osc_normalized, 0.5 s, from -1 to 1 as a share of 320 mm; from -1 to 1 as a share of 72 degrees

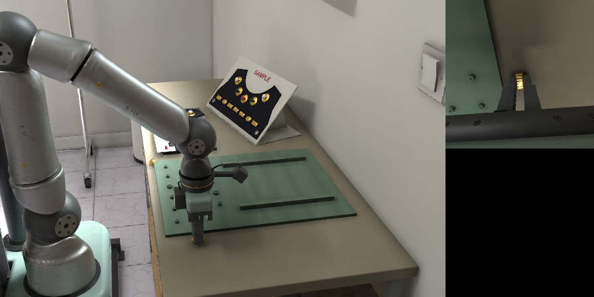R 333 -82 17, -1 0 -100, -3 -100 0, 10. Camera 213 -959 671, 17 87 -45, 98 -19 0

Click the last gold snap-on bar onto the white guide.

[-0.003, 0.252, 0.160, -0.002, -0.003, 0.219, 1.00]
